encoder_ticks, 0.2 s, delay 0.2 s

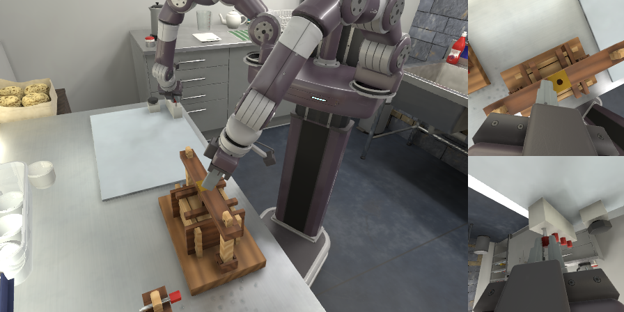R joints 62 46 43 78 -78 39 -20, 117 -589 101, -53 -33 -78, 53 -85 0, 13. L joints -14 45 22 73 39 31 -83, 562 -12 214, 18 -37 -91, -90 -43 0, 0. Torso joints 832. Base. Camera 964 335 673, -67 -46 -58, -59 81 4
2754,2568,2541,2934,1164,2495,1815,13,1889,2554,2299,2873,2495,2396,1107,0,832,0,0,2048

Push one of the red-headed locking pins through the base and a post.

2757,2457,2511,3037,1253,2446,1741,0,1889,2554,2299,2873,2495,2396,1106,0,832,0,0,2048
